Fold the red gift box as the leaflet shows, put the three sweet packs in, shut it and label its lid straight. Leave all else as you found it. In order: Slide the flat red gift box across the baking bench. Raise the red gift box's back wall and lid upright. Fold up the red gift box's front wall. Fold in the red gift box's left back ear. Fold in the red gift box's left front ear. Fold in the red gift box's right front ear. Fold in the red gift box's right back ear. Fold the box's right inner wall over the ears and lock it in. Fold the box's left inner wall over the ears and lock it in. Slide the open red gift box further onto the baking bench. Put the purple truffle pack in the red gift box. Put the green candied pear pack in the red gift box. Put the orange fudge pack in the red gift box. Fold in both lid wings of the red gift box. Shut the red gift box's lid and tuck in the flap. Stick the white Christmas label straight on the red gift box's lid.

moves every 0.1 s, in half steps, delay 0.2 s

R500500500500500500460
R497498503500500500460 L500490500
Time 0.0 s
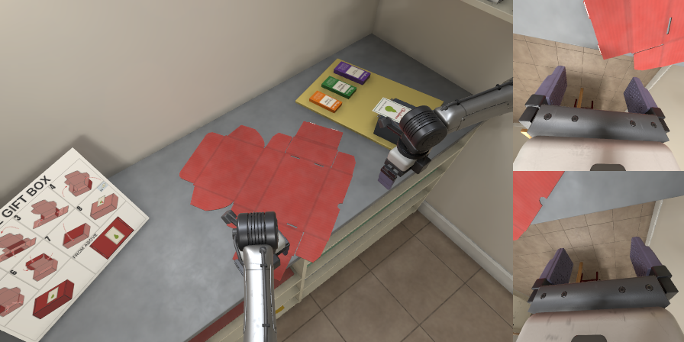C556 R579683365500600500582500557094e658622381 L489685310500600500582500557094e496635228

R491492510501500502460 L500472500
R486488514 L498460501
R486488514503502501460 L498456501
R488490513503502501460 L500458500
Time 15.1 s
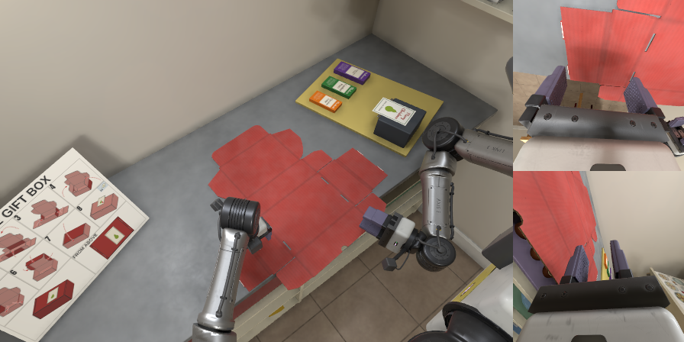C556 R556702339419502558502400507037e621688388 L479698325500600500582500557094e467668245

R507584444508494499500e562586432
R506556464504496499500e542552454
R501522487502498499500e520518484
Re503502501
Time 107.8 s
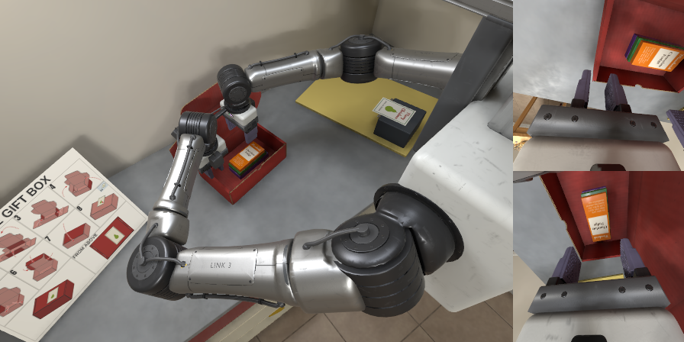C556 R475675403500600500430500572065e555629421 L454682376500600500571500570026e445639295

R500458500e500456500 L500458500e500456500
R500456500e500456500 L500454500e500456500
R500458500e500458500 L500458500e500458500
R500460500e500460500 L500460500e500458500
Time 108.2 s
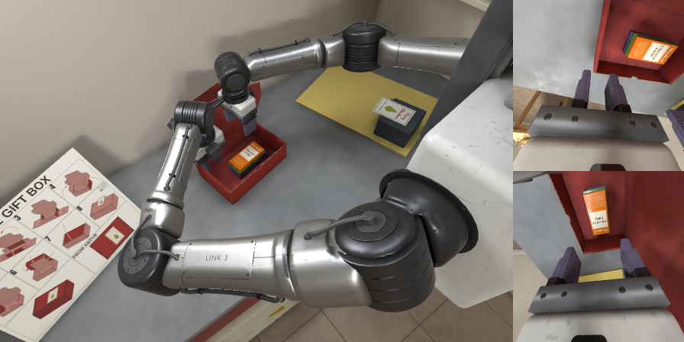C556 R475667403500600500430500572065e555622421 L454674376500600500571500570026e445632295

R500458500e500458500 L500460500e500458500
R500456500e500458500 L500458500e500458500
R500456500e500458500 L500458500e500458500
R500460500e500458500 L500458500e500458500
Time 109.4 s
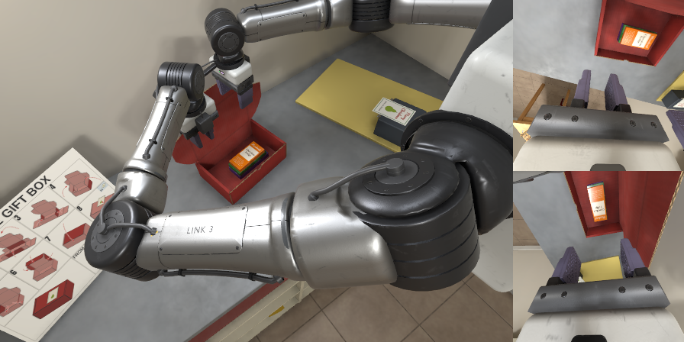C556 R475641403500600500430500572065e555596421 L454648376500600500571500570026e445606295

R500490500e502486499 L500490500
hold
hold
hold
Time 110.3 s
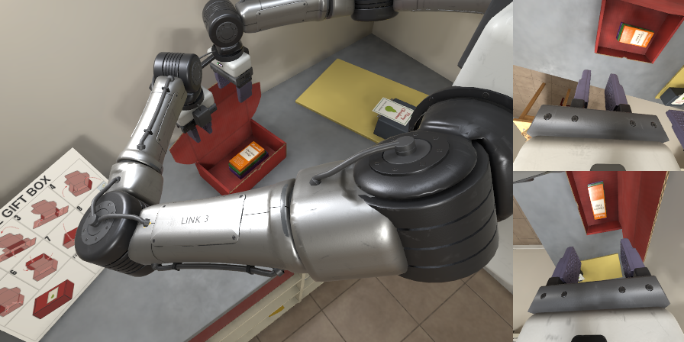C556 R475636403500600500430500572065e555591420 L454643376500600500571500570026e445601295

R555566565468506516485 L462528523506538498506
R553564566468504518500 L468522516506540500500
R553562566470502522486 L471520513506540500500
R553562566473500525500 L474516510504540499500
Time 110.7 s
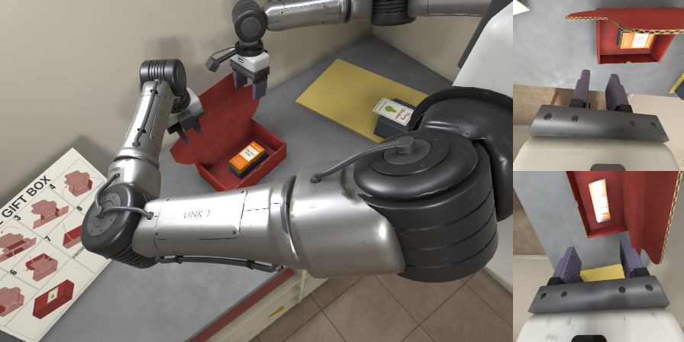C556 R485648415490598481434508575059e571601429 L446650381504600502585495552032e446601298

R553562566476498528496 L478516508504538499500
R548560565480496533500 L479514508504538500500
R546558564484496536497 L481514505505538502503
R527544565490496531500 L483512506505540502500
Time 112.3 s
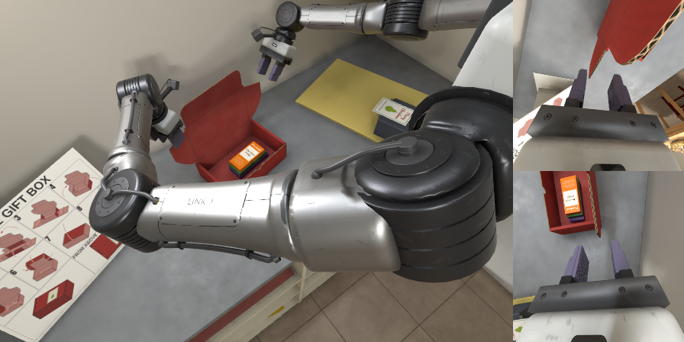C556 R494668452455576454429500570038e581611428 L430661386509599509583498444038e447600304

hold
hold
L500500500500500500500
hold
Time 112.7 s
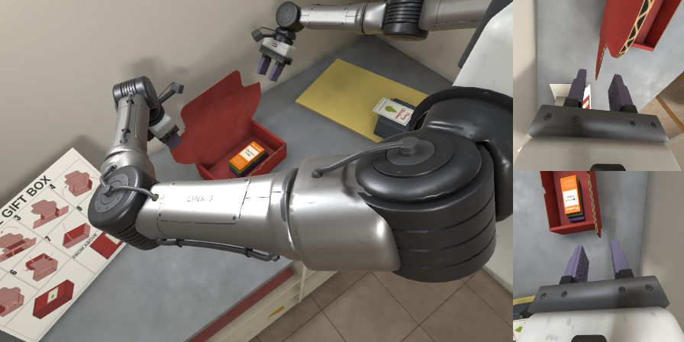C556 R494668452455576454429500570038e581611428 L429661387509599511572501431038e447600305

R500500500500500500494 L499502498500500500494
R491514493 L500516500
R480532480499502498462 L501538504498500501462
R470544471 L502554506497500499500
R470546473 L503558507
R478532483500502500500 L501540504
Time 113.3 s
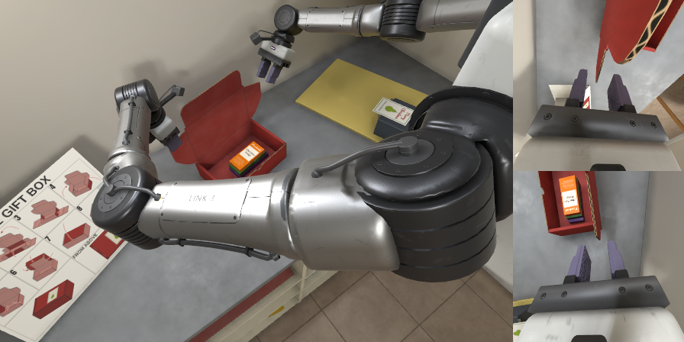C556 R492672449455577454429501571021e574611424 L429667387509599510573500431027e449603307

R490514491 L503518503
R501506497502508499500 L502502499503492501500
R507506491503518501500 L507502495503484501500
R511506485503524503500e588544529 L512502491503478503500
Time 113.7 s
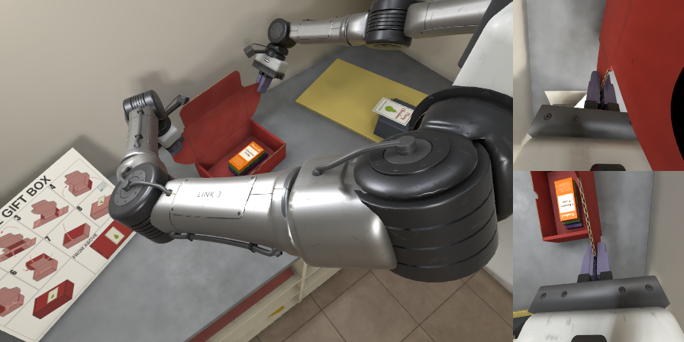C556 R488677446454576454430501571002e568610421 L429673388510599509573499431003e451605309

R514506482503530503500 L514502491503474503500
R516506479503536503500 L515502490503468503500
R516508475501540504500 L517502489505464502500
R514508475502542506500 L520504490505462502500
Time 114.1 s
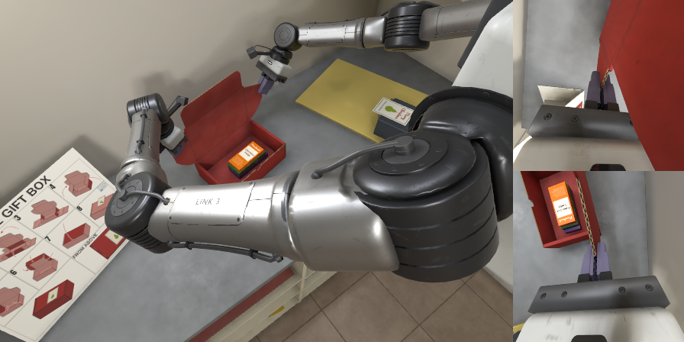C556 R489677444447577463442498581002e584618425 L430673386507599512581502442002e450606305

R513508474502542506500 L520504490505460502500e496504474
R511508472502542506500 L521504492505460502500
R509510473502540506500 L521504492506460500500
R506510472502540506500 L523504493506460500500
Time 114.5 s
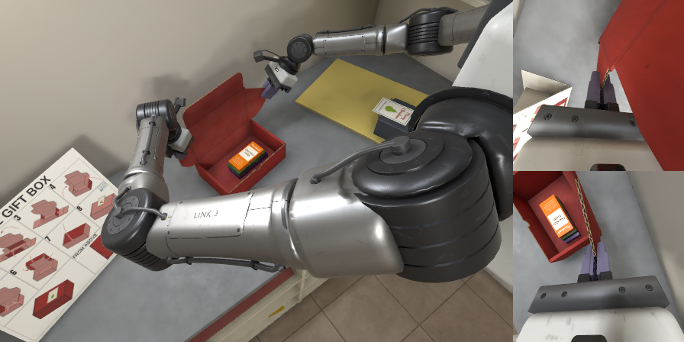C556 R493677439435575485471494595002e601625427 L434673384499598518595506468002e449608297

R505510473500540506500 L521506494507460502500
R505510473500540506500 L522506496507460502500
R501510474501540508500 L523506498506460500500
R499510475501540508500 L523506498506460500500
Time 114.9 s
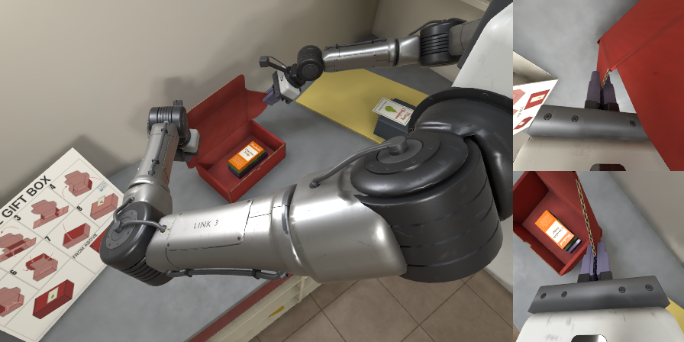C556 R494678434430571505500492600002e607633420 L438674382492597522600508497002e450611293

R497510475499540509500 L521506499508460499500
R497508475499540509500 L522506500507462497500
R495508476499540509500 L520506503507462497500
R495508476499540509500 L520506503507460497500
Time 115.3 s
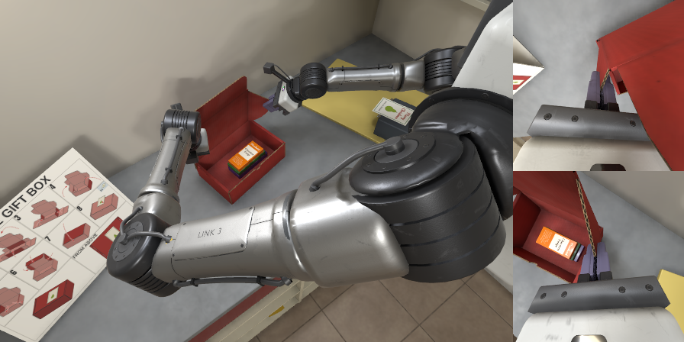C556 R494679429430567526528492596002e607643405 L443675382485596525596508526002e452614291

R494508479499538509500 L520506503508460499500
R494510479500538511500 L520508503510462498500
R492510479501538513500 L521508505513462499500
R492510479501538513500 L521510505513464499500e517520500
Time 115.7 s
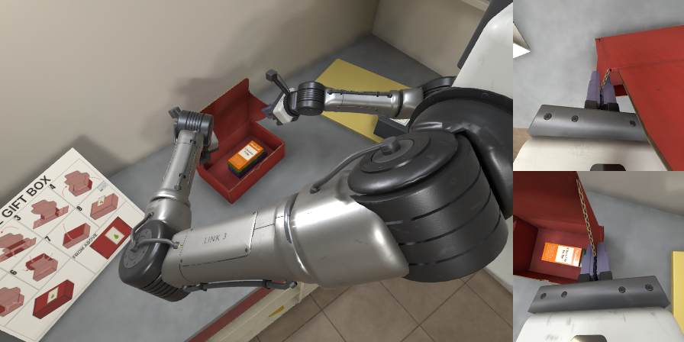C556 R493680425435563542551495586002e604649392 L446676382479594526587506549002e454618290

R497516482506532517500 L522514500517472504500
R504524483516520524500 L522522492525482514500
R513530484524510529500e512512446 L524530484529490521500
R516532485526506529500e512508457 L523532483530494523500
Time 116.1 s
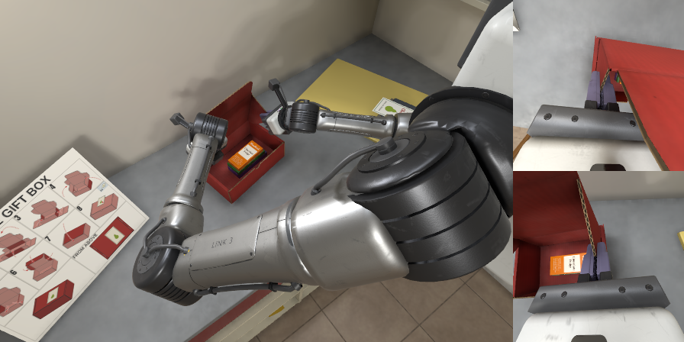C556 R491683420441553561572501569002e599653372 L450678383468590531571500570002e459624287

R512532487528506528500e505504473 L520534484529496525500
R508534488527504526500 L517536483529498525500
R505526492520500520500 L512528487522500519500
R503512497
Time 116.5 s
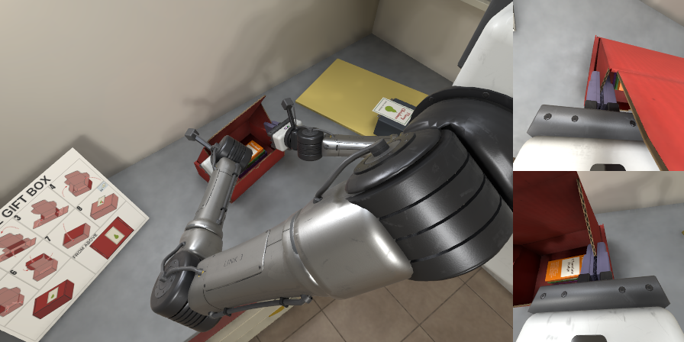C556 R494689418436530571575503566002e600654366 L454683380454576546568498573002e464629280

R500502500503500501500
L502502499
hold
R500498500 L502502499500500500510
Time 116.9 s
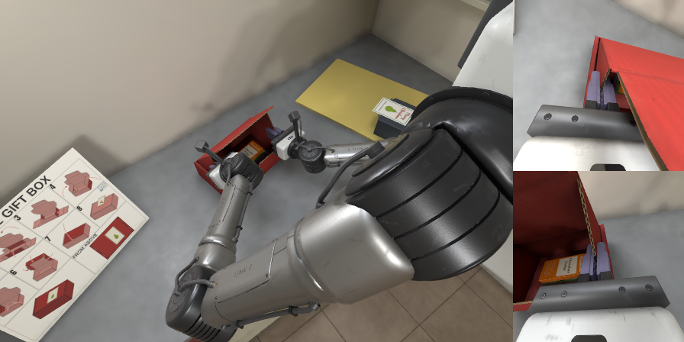C556 R494692417433518572574503567002e600654369 L455686379447567552568497573002e468633277

hold
hold
hold
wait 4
L500500500500500500509
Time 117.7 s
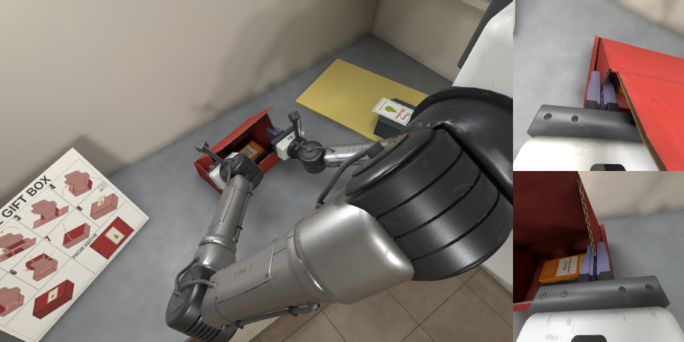C556 R494692417433518573574503567002e600654369 L455687379447567552568497573002e468633277

L500500500
hold
L510482486498504501500
L527454464494508502500
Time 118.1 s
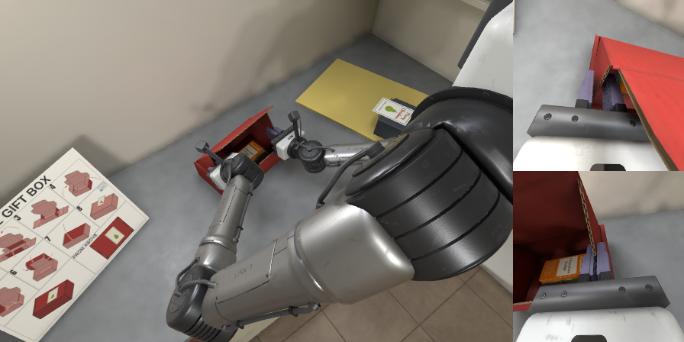C556 R494692417434518572574503567002e600654369 L455687378447567552568497573018e469633277

R500500500 L515432449491514504500e463456452
L487424454484518504504e448436458
L457420461479520501500e440422465
L447422467477522500506e442416471
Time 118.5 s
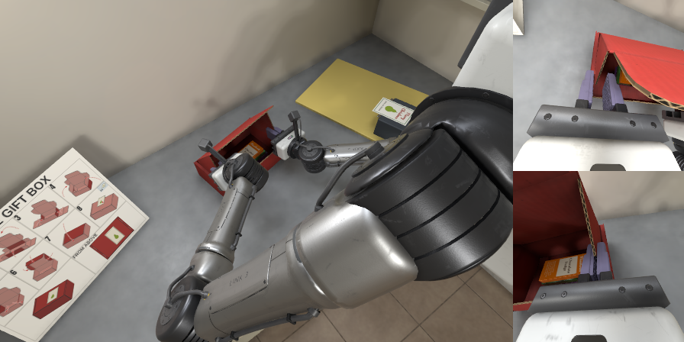C556 R495692417433518572574503567002e600654369 L458677371450568553573501568018e462625268

L444426470477526500500
L447428473475528501509
L456436480474530499500
L467444487474530499500
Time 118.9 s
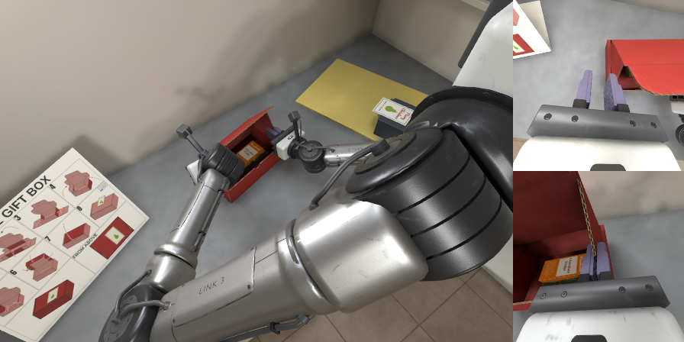C556 R494692417433518572574503567002e600654369 L449663365456575549582511556024e453612264

L479460495477530500500
L491472504477530500505
L498482511477530500500
L504484516477532500500
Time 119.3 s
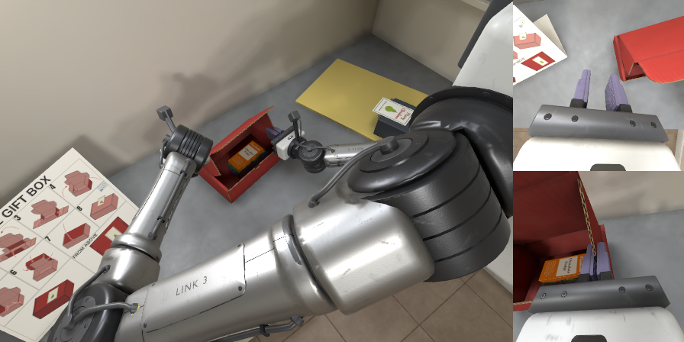C556 R494692417434518573574503567002e600654369 L442652362466584543592519534027e447600262

L506488517477532500500
L506486517478532500505
L506484515478532498500
L504482511478532498500
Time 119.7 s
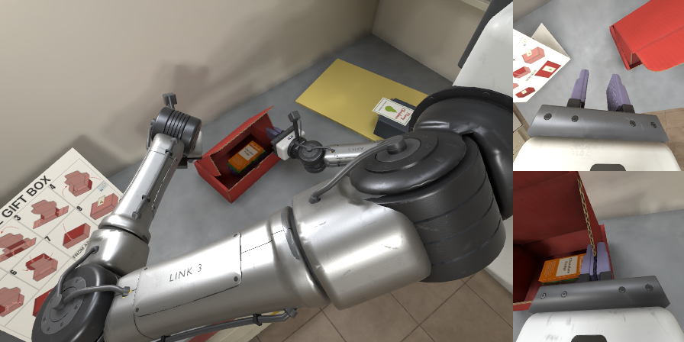C556 R494692417433518572574503567002e600654369 L443648365476591534597524506036e444596270

L504480511480532499500
L504480509480532499505
L508484514480532497500
L516490520481532496500
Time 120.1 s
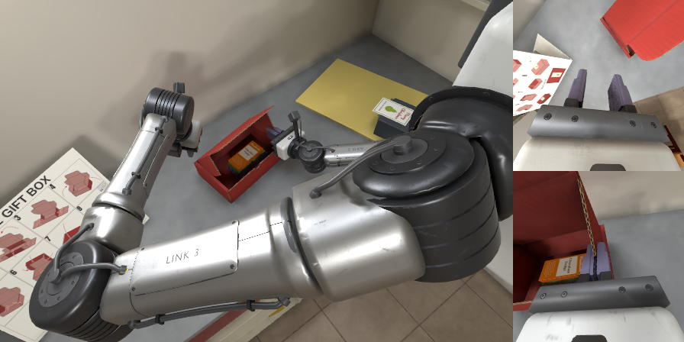C556 R494692417433518572574503567002e600654369 L444644367484595525596522480041e442594276

L528504530481532496500e497496555
L539518541481534494505
L552528553483534494500
L561538558485532493500
